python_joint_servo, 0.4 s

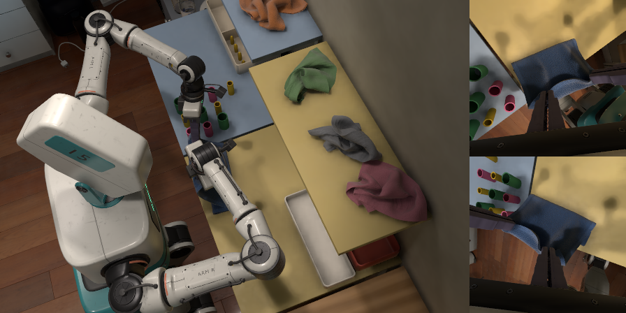R joints 101 12 -93 113 102 -65 93, 290 99 158, -10 33 -94, 10 -94 -34, 3. L joints 117 68 -116 123 -62 78 -154, 319 222 147, -20 -29 -94, -35 -87 35, 4. Torso joints 301. Base. Camera 267 -600 1515, 9 46 -88, 93 -35 -9
right.servo_j([1.757, 0.203, -1.620, 1.969, 1.782, -1.140, 1.628])
right.gripper.move(0.003)
left.servo_j([2.039, 1.187, -2.024, 2.150, -1.086, 1.361, -2.681])
left.gripper.move(0.004)
torso.move(0.301)
base.move(0.000, 0.000, 0.000)

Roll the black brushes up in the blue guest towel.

right.servo_j([1.771, 0.221, -1.628, 1.961, 1.742, -1.142, 1.617])
right.gripper.move(0.000)
left.servo_j([2.028, 1.174, -2.007, 2.125, -1.116, 1.324, -2.677])
left.gripper.move(0.000)
